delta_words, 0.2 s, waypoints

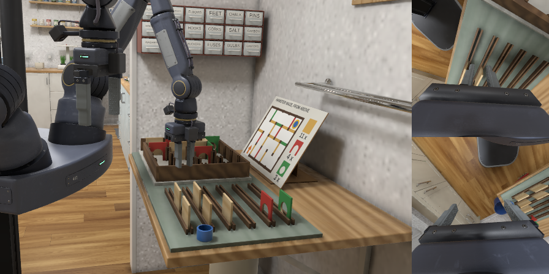R -193 140 773, 0 100 0, 22 0 98, 110. L -50 352 1178, 0 100 0, 83 0 56, 27. Base. Camera 1265, 1 22 97, 100 -4 0

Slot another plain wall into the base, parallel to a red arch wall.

R right 0 L left 7 down 6 near 46 cw 9 B500500500
